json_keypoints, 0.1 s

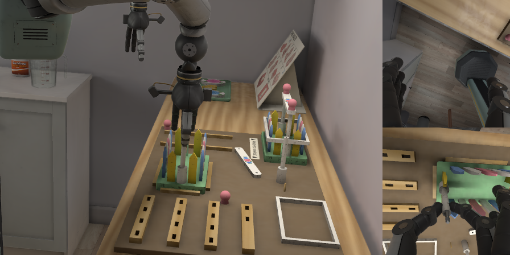R 398 -264 155, 1 6 -100, 21 98 6, 6, tips 0 -13 144, 23 78 145, 0 11 146, -23 78 145. L 407 425 228, 0 0 -100, 0 -100 0, 126, tips 0 76 145, 23 -74 147, 0 -74 147, -23 -74 147. Base. Camera 21 -1534 631, 28 91 -32, 96 -27 7
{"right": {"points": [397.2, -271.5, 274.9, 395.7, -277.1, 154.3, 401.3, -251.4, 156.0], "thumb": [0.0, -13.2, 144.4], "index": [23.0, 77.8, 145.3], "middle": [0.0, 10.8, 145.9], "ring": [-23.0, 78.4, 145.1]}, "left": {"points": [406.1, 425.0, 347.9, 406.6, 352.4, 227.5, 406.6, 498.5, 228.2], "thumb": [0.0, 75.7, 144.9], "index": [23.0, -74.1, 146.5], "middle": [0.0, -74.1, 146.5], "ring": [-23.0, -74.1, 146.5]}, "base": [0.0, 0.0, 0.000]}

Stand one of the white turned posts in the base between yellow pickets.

{"right": {"points": [397.4, -271.3, 274.4, 395.5, -277.3, 153.7, 401.3, -250.5, 155.4], "thumb": [0.0, -14.1, 144.3], "index": [23.0, 77.7, 145.3], "middle": [0.0, 11.9, 145.9]}, "left": {"points": [406.1, 424.8, 348.1, 406.5, 352.3, 227.8, 406.5, 498.4, 228.5]}}
